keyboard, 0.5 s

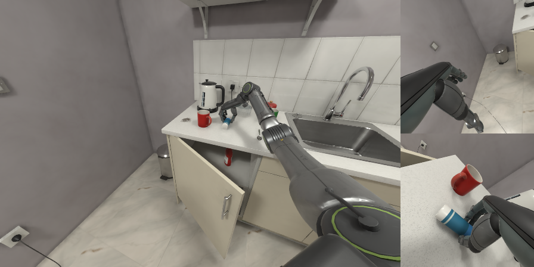R 185 407 820, 6 98 16, -93 0 36, 33, tips 18 28 148, 26 79 150, 4 79 149, -15 74 145, -33 75 130. L -526 142 96, 0 100 0, 41 0 -91, 114, tips 18 13 147, 25 -124 148, 5 -124 149, -15 -125 145, -33 -123 122. Camera 1345, 0 53 85, 100 0 0

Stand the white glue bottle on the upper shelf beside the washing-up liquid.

R> a2 r23 s8 x15
